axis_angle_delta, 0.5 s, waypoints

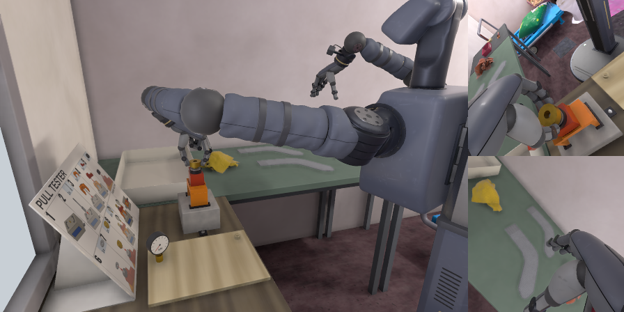R 500 -168 366, 0 0 -100, 100 0 0, 96, tips 15 -12 123, 21 106 124, 4 106 125, -13 107 122, -28 104 102. L 476 426 208, 0 -1 -100, 36 93 0, 31, tips 16 -24 125, 24 -69 125, 6 -70 126, -10 -41 56, -22 -42 51. Base. Camera -292 768 505, 80 -51 -32, -54 -84 -1

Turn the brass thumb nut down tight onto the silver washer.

right position: 0.0 -0.1 -0.1; rotation: 0.69 0.71 -0.13 0.1
left position: 0.0 -0.1 -0.1; rotation: 0.00 0.01 -1.00 34.5; gripper: 1.6; thumb: -0.1 -1.1 -0.2; index: -0.1 0.5 -0.1; middle: 0.0 0.6 -0.2; ring: 0.0 -0.2 -0.1; little: 0.1 0.1 0.0
base: 0.0 0.0 0.0
